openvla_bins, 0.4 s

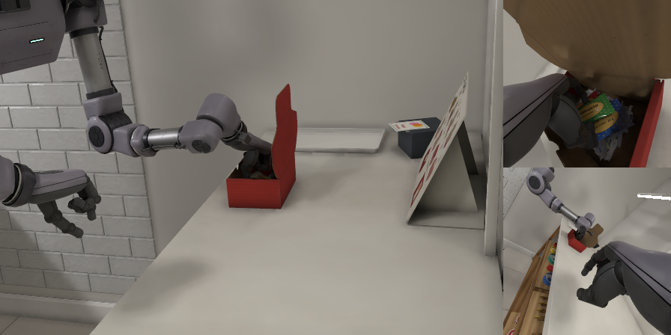R -279 91 1081, 39 76 51, 49 -65 58, 13, tips 15 27 124, 22 66 125, 5 44 74, -11 40 66, -27 38 59. L 26 35 1560, 8 94 34, -75 28 -60, 21, tips 15 -22 109, 23 -71 109, 5 -44 66, -12 -42 59, -27 -39 54. Base. Camera 588, -8 -94 -34

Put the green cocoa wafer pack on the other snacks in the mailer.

128 128 128 128 128 128 35 128 128 128 128 128 128 128 128 128 128 128 128 128 128 128 128 128 128 128 128 128 51 127 130 129 128 126 129 128 128 128 128 128 128 128 128 128 128 128 128
